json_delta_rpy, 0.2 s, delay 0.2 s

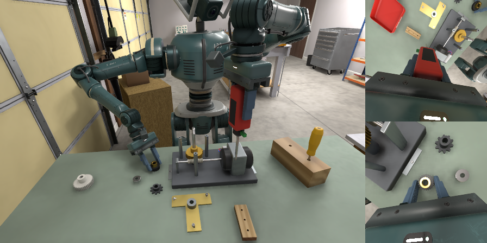R 394 -235 19, 36 36 -86, 70 -71 0, 39. L 553 38 318, 1 0 -100, -97 -25 -1, 42. Base. Camera 958 -104 526, -87 -1 -49, 3 100 -6

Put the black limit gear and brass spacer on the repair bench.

{"right": {"position": {"x": 0.2, "y": 0.1, "z": -2.9}, "grip": 0.26}, "left": {"grip": 0.29}}
